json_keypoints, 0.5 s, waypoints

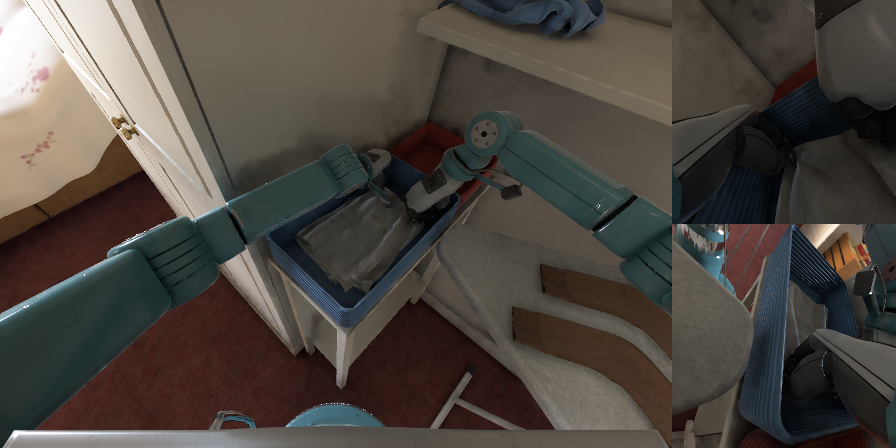R 523 -186 844, 17 -17 -97, -23 95 -21, 0, tips 18 43 122, 17 56 125, 5 38 120. L 612 -100 845, 17 -18 -97, -88 41 -23, 0, tips 17 -42 124, 17 -55 124, 6 -48 124. Base. Head 0 54. Camera 140 0 1355, 58 0 -81, 0 -100 0
{"right": {"points": [502.3, -165.7, 960.2, 525.2, -195.5, 845.8, 520.5, -176.5, 841.7], "thumb": [17.7, 42.9, 121.7], "index": [16.7, 55.8, 124.8], "middle": [5.0, 37.8, 120.3]}, "left": {"points": [591.5, -78.8, 961.2, 603.5, -95.9, 842.6, 621.1, -104.1, 847.2], "thumb": [17.2, -42.3, 123.5], "index": [17.3, -54.8, 124.3], "middle": [5.5, -47.6, 124.5]}, "base": [0.0, 0.0, 0.000], "head": [-0.001, 0.950]}

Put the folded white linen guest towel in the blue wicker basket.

{"right": {"points": [502.1, -164.8, 964.6, 528.1, -207.1, 852.9, 517.3, -163.5, 843.4], "thumb": [14.8, 24.4, 124.8], "index": [21.5, 68.4, 125.2], "middle": [3.8, 67.5, 125.3]}, "left": {"points": [590.7, -76.4, 963.9, 591.2, -88.3, 842.3, 631.7, -107.0, 852.9], "thumb": [14.8, -24.4, 124.4], "index": [20.9, -68.9, 125.5], "middle": [4.4, -67.9, 125.4]}}
